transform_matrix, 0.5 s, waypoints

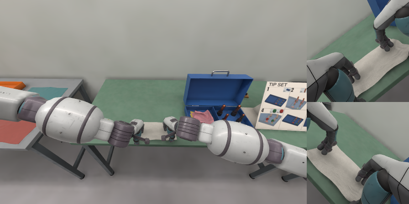R 562 -91 32, 0 0 -100, 97 22 0, 56, tips 21 20 153, 30 96 155, 6 96 154. L 545 84 33, 0 0 -100, -99 14 0, 55, tips 21 -20 154, 30 -96 155, 5 -96 155. Base. Head 0 44. Camera 198 0 646, 72 0 -69, 0 -100 0
right matrix: -0.223 0.975 -0.001 0.562 0.975 0.223 -0.003 -0.091 -0.003 -0.001 -1.000 0.032; gripper: 0.056; thumb: 0.021 0.020 0.153; index: 0.030 0.096 0.155; middle: 0.006 0.096 0.154
left matrix: -0.135 -0.991 0.004 0.545 -0.991 0.135 -0.005 0.084 0.004 -0.005 -1.000 0.033; gripper: 0.055; thumb: 0.021 -0.020 0.154; index: 0.030 -0.096 0.155; middle: 0.005 -0.096 0.155
base: 0.000 0.000 0.000
head: 0.000 0.767

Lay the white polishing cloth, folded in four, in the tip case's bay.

right matrix: -0.223 0.975 -0.002 0.537 0.975 0.223 -0.004 -0.091 -0.003 -0.003 -1.000 0.036; gripper: 0.055; middle: 0.006 0.096 0.155
left matrix: -0.136 -0.991 0.004 0.538 -0.991 0.136 -0.004 0.084 0.004 -0.004 -1.000 0.050; middle: 0.006 -0.095 0.155
